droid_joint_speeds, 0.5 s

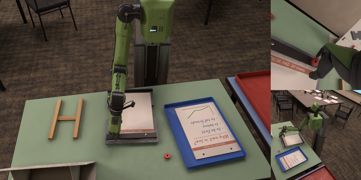R joints 21 9 88 -87 7, 547 -243 73, -26 -6 -96, 95 -18 -24, 41, tips 15 9 124, 15 86 125, 6 43 74, -10 40 66. Torso joints 724. Base. Camera 1312 -162 1170, -70 2 -71, 4 100 -1

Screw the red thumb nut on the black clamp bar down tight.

[-0.14, 0.06, 0.21, -0.09, 0.03, 0.59, 0.000, 0.000, 0.000, -0.001, -0.005, -0.001, 0.000, 0.000, 0.000, 0.000, 0.000, 0.000, 0.000, 0.000, 0.000, 0.000]
